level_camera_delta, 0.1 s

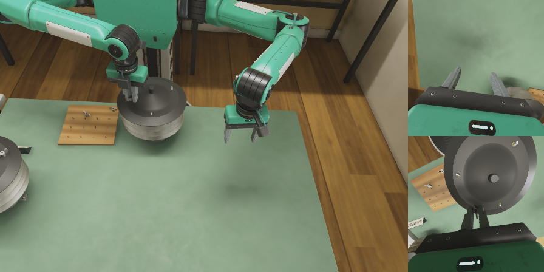R -179 712 703, 0 100 2, 99 0 -17, 13. L 160 702 548, 0 100 0, -99 0 -11, 70. Camera 945, 6 79 62, 100 -8 0

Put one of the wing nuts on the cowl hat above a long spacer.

R541501478499454499487 L501500499499500500500
